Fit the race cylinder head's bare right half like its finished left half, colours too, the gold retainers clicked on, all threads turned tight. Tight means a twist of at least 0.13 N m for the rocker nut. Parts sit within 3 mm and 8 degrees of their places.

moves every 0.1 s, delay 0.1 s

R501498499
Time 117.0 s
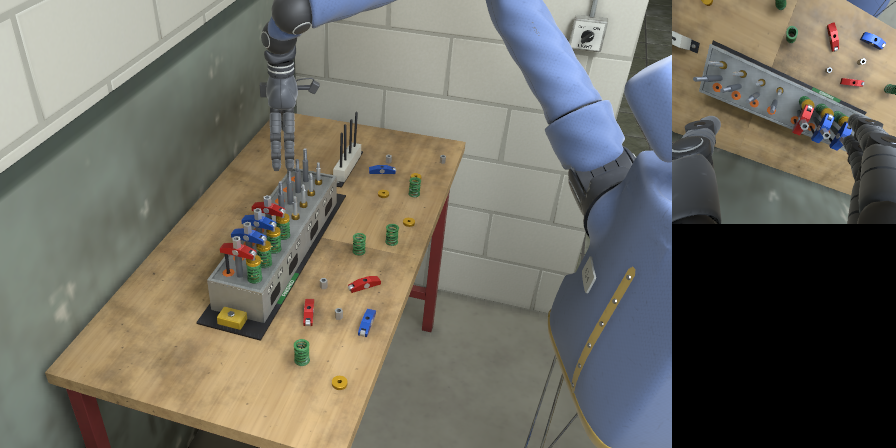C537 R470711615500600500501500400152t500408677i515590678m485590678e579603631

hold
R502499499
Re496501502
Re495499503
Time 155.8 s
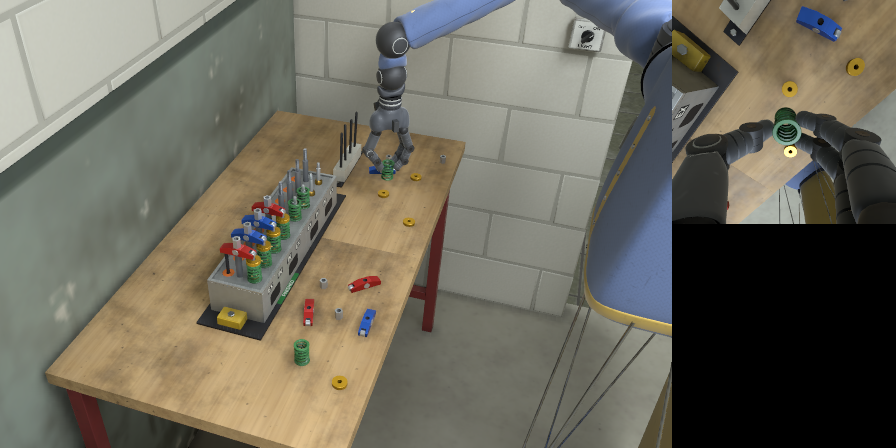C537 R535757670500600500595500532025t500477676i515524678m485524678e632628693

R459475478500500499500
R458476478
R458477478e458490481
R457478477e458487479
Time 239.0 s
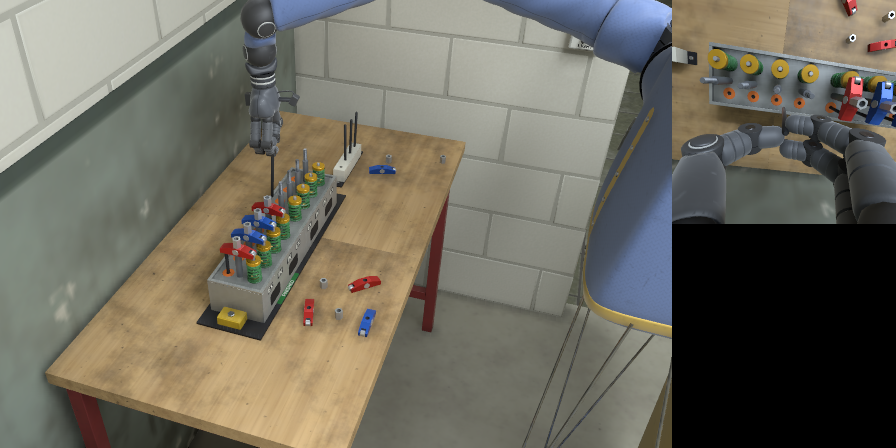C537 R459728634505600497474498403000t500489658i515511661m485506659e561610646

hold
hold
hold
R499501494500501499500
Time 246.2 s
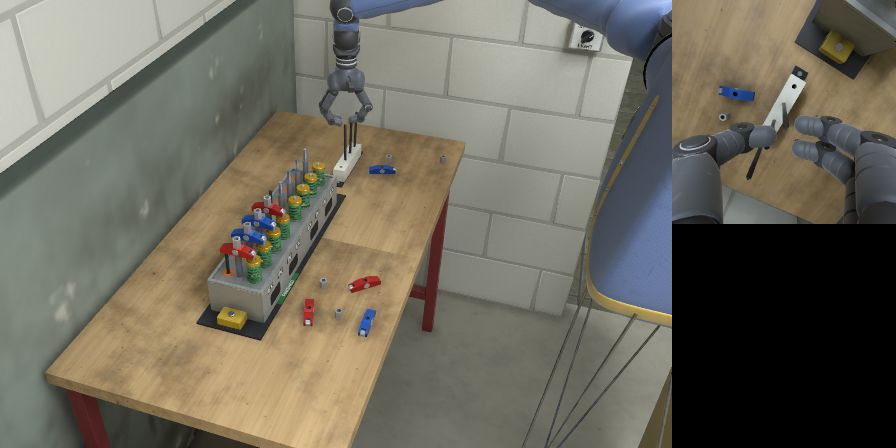C537 R508752714500600494401500489017t500481659i515520660m485520660e606627684

R501508499t500501500i500498500m500498500
R502503499t500500499
Rt500502499i500497500m500498500
Rt500500499i500499500m500499500
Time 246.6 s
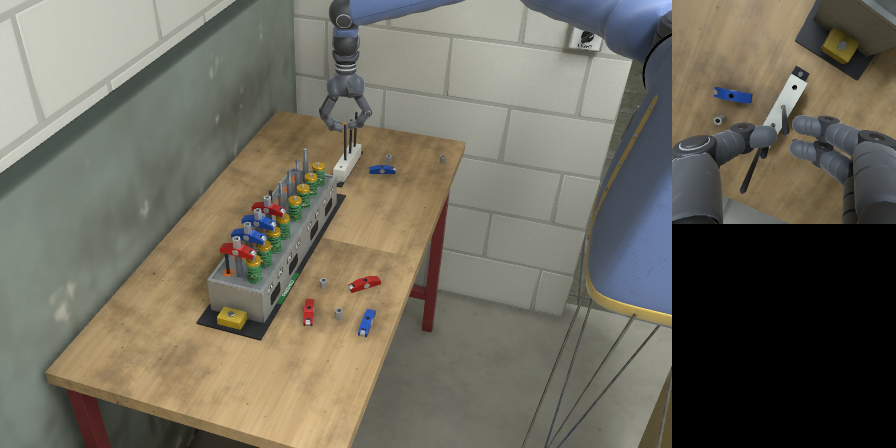C537 R508756715500600492401500489014t500481658i515518660m485518660e605630683

Rt500502499i500499499m500499499
R500498498t500500501i500500501m500500501
hold
R500498497t500503501i500497500m500497500
Rt500505501i500495500m500495500
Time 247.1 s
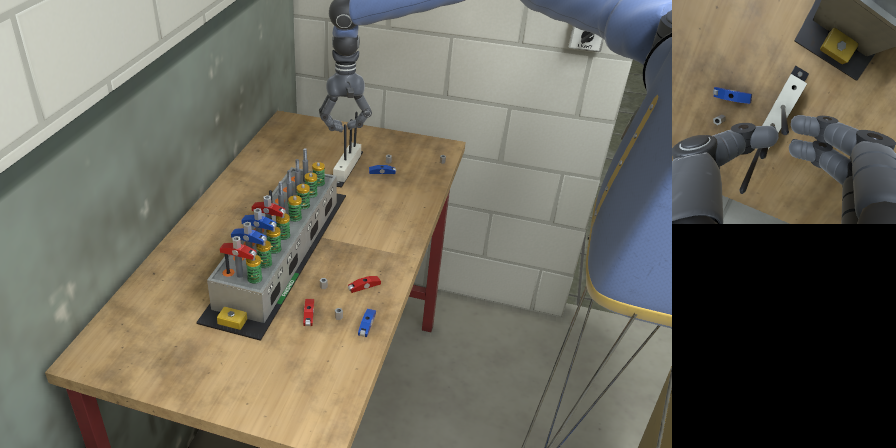C537 R508756714500600492401499489012t500482658i515517660m485517660e605630683

Ri500495500m500495500
Rt500504500i500495500m500495500
Rt500504500i500495500m500495500
Rt500504500i500495500m500495500
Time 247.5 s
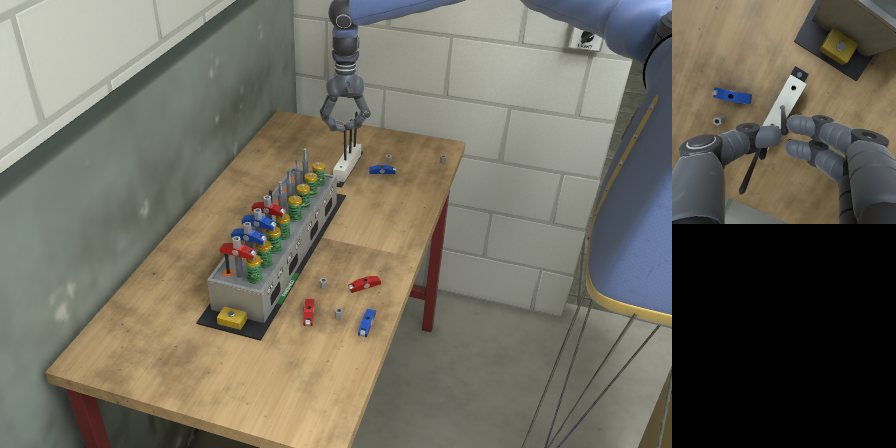C537 R508756714500600492401499489003t500487659i515512660m485512660e604630683

Rt500500499i500499499m500500499
Rt500501497i500498497m500500498
Rt500502496i500497496m500500498
Ri500497498m500499499
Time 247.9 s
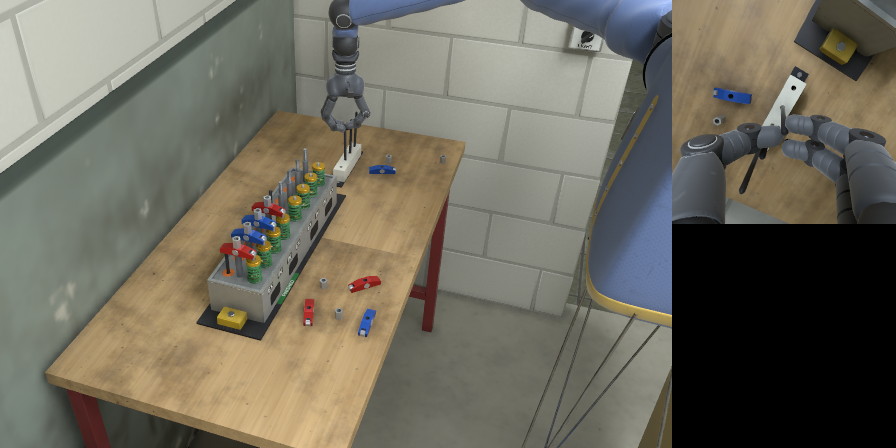C537 R508756714500600492401499489000t500488659i515511660m485509659e604630683

Rt500503499m500499500
Rt500501500i500498500m500500501
hold
R501496499
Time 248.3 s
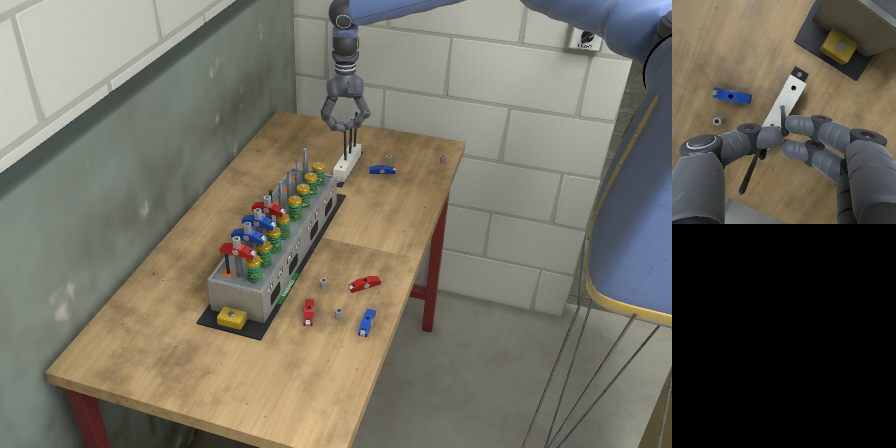C537 R508756714500600492401499489000t500488658i515511660m485508658e604630683

R501487499
R500476499
R494465499
R485458499
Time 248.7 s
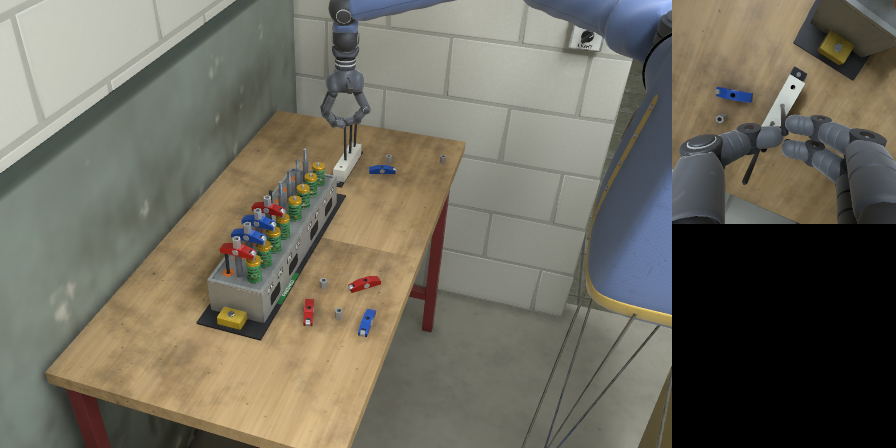C537 R508751715500600492401499489000t500488658i515511660m485509659e606628683

R471460495i500497499e464485480
R460467489501499500500t500502500m500499500
R457473477t500502499i500496498
R461478467501499500500t500503499m500499499
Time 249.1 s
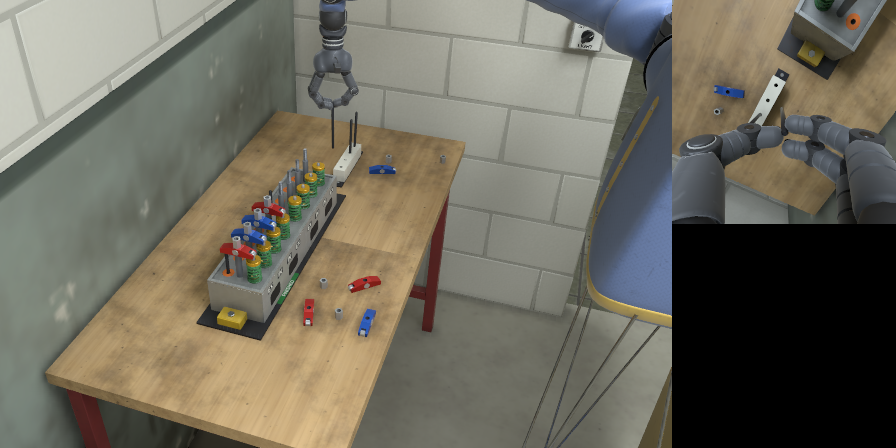C537 R499737714500600492401499489000t500488658i515510660m485509659e595620677

R467483460501498500500m500499499
R470485455501498501500t500503498m500499499e472492479
R475489452i500496497e477488481
R477491448501499501500t500503499i500495498m500499500e479492482
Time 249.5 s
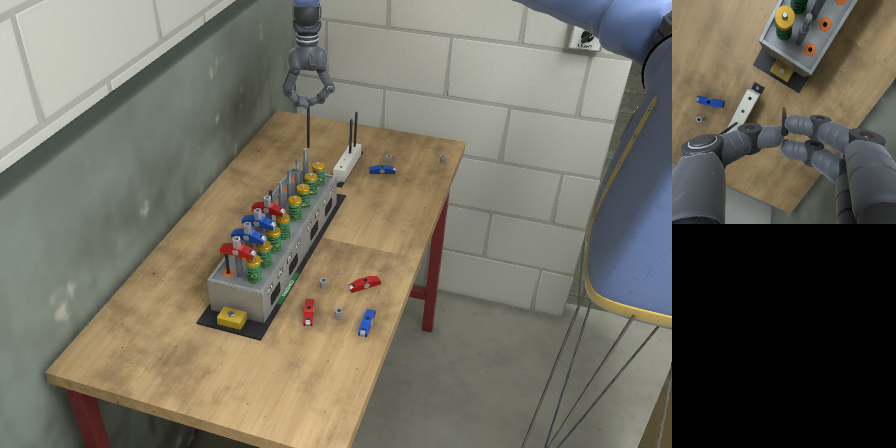C537 R480728698500600494401499486000t500488658i515510660m485507658e583616669

R481496446501498500500t500502499i500496498e482501484
R481495446500498501500e484501486
R485498446t500501500i500497498m500501501e485503488
R489499445500499501500e486503488
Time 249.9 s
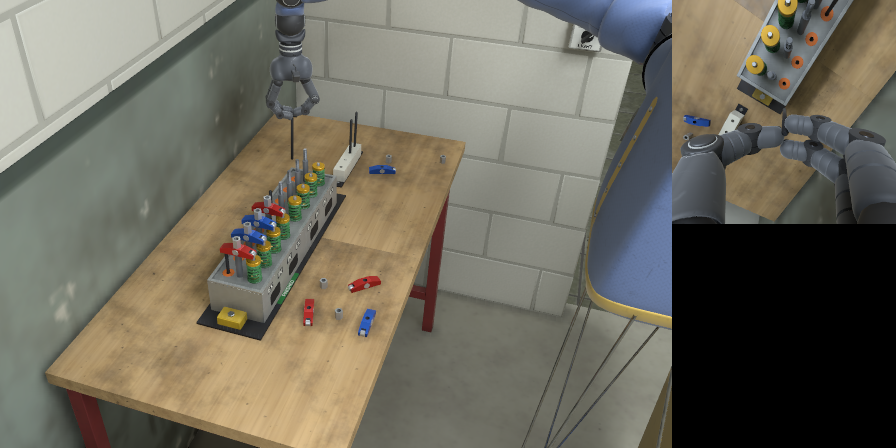C537 R470726675499600495401498484000t500489658i515510660m485507658e577613664

R493501445e487504489
R496503447500499500500
R497500460
R501504472
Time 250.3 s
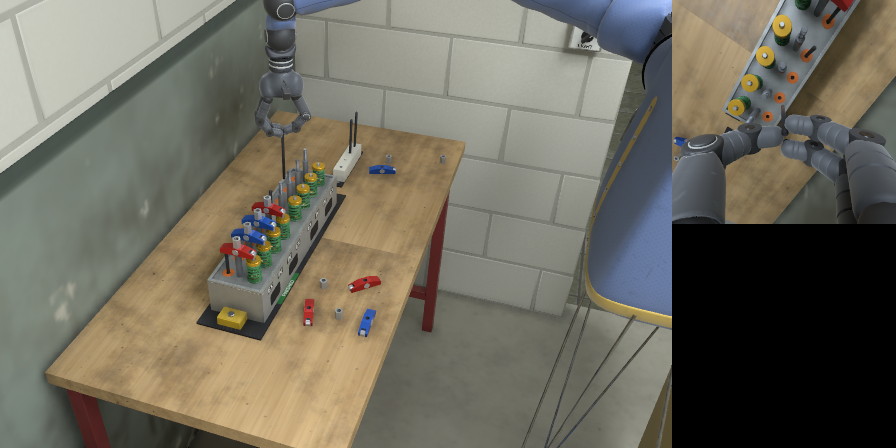C537 R466727655498600496402497483000t500488659i515510660m485507659e573612661

R502501487
R502499495
hold
hold
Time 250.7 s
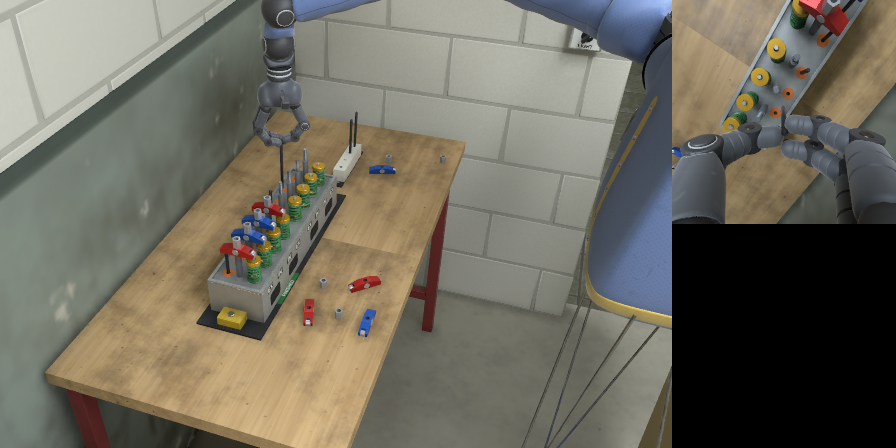C537 R465728645498600496402497482000t500488659i515510660m485507659e572613660

R499500494499499500500
R498503490498499499500
R497504487498500498500
R496504486498500498500
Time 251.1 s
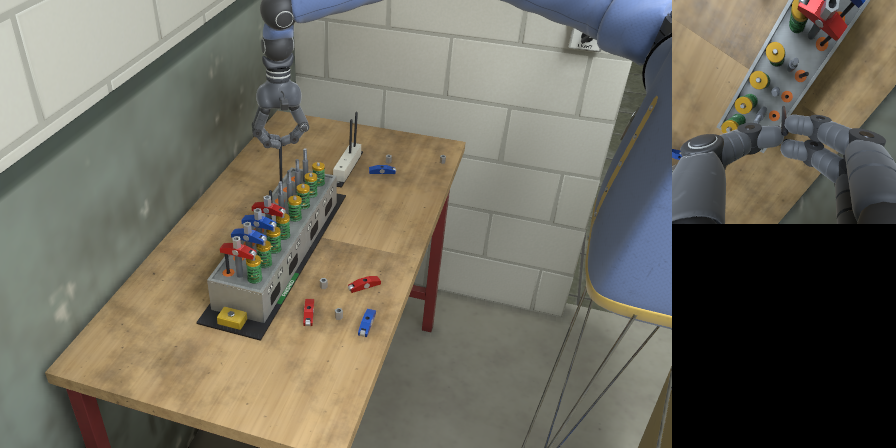C537 R465729644499600494402498482000t500488659i515510660m485507659e571614659

R497505488498500499500
R499505492
R501504496499500500500
R501502498
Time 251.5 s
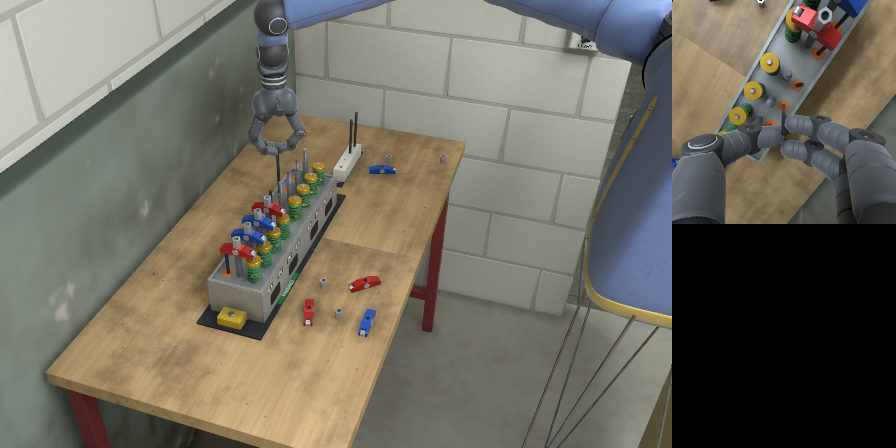C537 R463732639501600491402499482000t500488659i515510660m485507659e568617657

R501501499
R501502498
R501503498
R501503498
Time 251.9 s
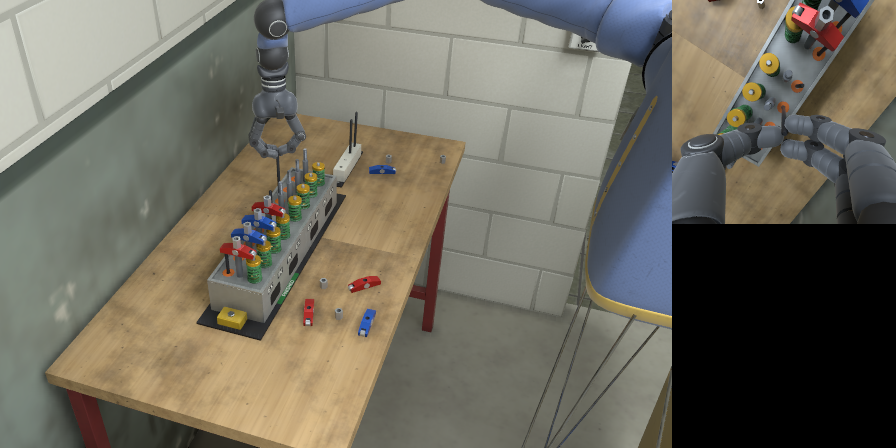C537 R463734639501600490402499482000t500488659i515510660m485507659e568618656

R501501499
R501500499
hold
hold
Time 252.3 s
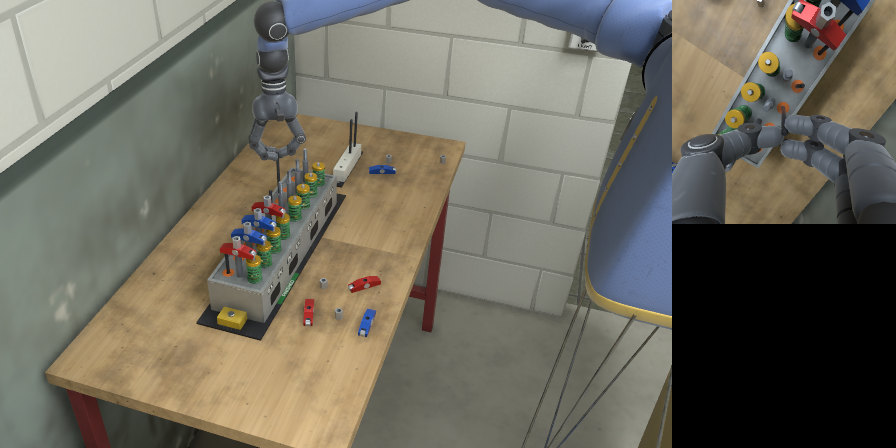C537 R463735639501600490402499482000t500488659i515510660m485507659e568619656

R501507498e494505494
R501517498
R500521498
R500521499
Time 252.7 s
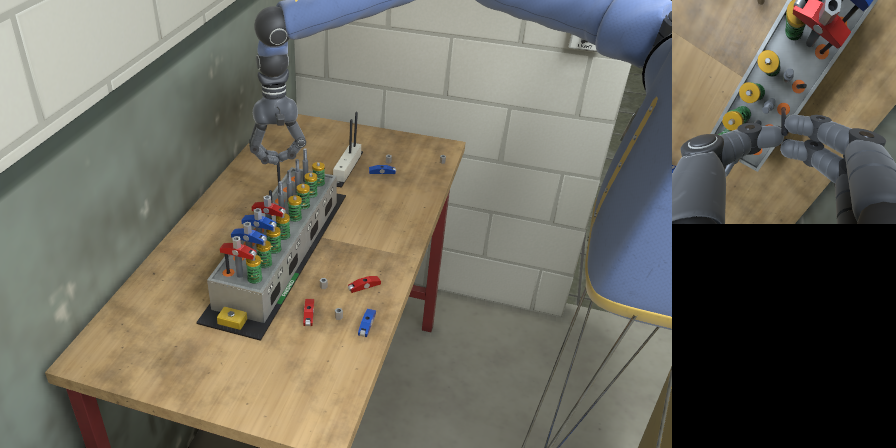C537 R463738639501600490402499482000t500488659i515510660m485507659e567620656

R501520499
R502520499
R502520499
R501518499
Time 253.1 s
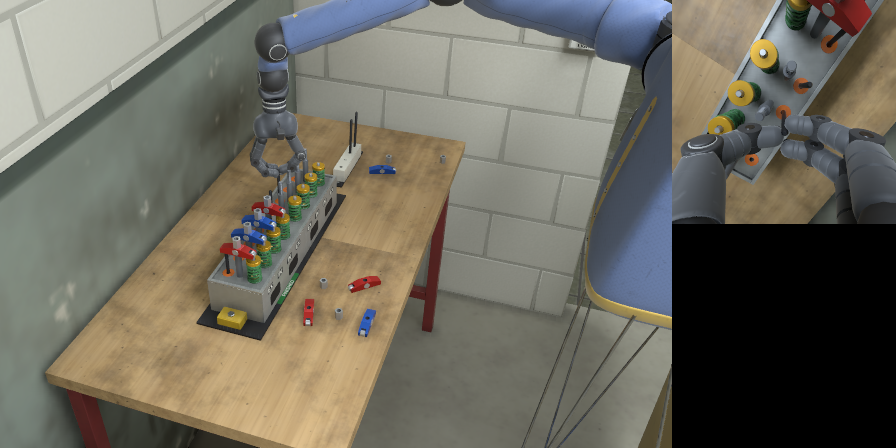C537 R463749639501600490402499482000t500488659i515510660m485507659e566627655

R501513498
R500506498t500501500
R500500499t500501500i500499500
Rt500499500i500501500m500501500
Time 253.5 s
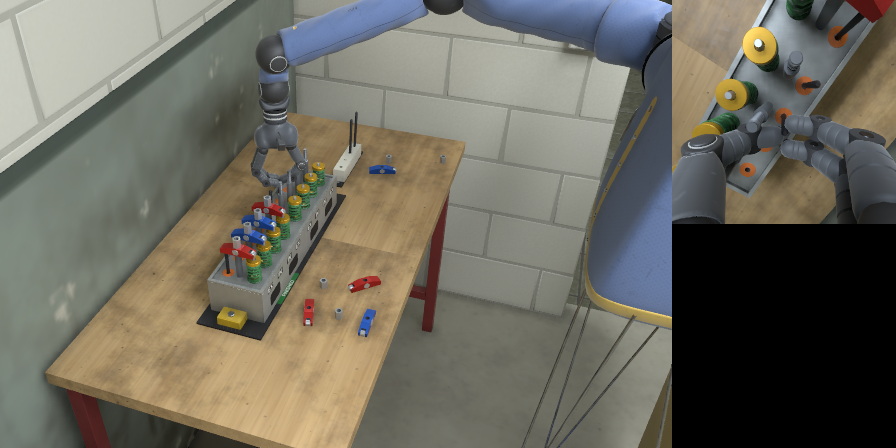C537 R463755639501600490402499482000t500488659i515510660m485507659e565631654

Rt500498500i500502500m500503500
Rt500496500i500504500m500504500
R501499498t500495500i500504500m500505500
Rt500495500i500506500m500507501
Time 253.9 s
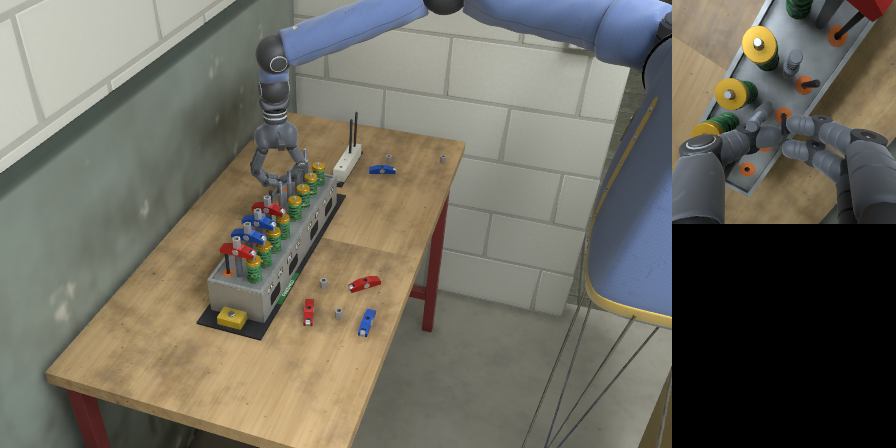C537 R463755639501600490402499482001t500487659i515512661m485509659e565631654

Rm500506501
R501498499
Rm500502500
hold
